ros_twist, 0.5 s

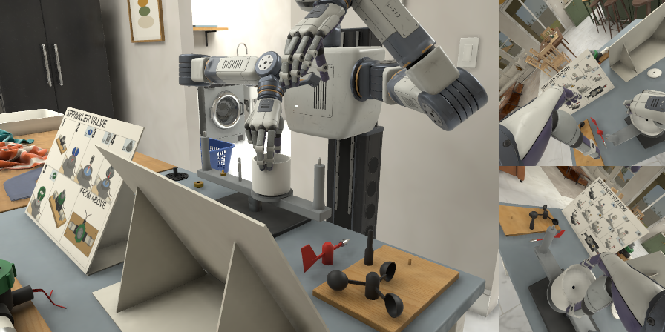R 479 173 157, -1 4 -100, 87 50 1, 85, tips 15 -1 125, 23 100 126, 6 98 126, -10 43 56, -22 42 50. L 502 291 347, 0 0 -100, -100 0 0, 96, tips 15 12 123, 21 -106 124, 4 -106 125, -13 -107 122, -28 -104 102. Camera 1124 820 417, -63 -72 -29, -74 67 -3

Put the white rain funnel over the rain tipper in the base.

right_twist: {linear: {x: 0.000, y: 0.000, z: -0.010}, angular: {x: 0.00, y: 0.00, z: 0.00}}
right_gripper: {position: 0.070}
right_thumb: {thumb_x: 0.000, thumb_y: 0.000, thumb_z: 0.000}
right_index: {index_x: 0.000, index_y: 0.000, index_z: 0.000}
right_middle: {middle_x: 0.000, middle_y: 0.000, middle_z: 0.000}
right_ring: {ring_x: 0.000, ring_y: 0.000, ring_z: 0.000}
right_little: {little_x: 0.000, little_y: 0.000, little_z: 0.000}
left_twist: {linear: {x: 0.000, y: 0.000, z: 0.000}, angular: {x: 0.00, y: 0.00, z: 0.00}}
left_gripper: {position: 0.096}
left_thumb: {thumb_x: 0.000, thumb_y: 0.000, thumb_z: 0.000}
left_index: {index_x: 0.000, index_y: 0.000, index_z: 0.000}
left_middle: {middle_x: 0.000, middle_y: 0.000, middle_z: 0.000}
left_ring: {ring_x: 0.000, ring_y: 0.000, ring_z: 0.000}
left_little: {little_x: 0.000, little_y: 0.000, little_z: 0.000}
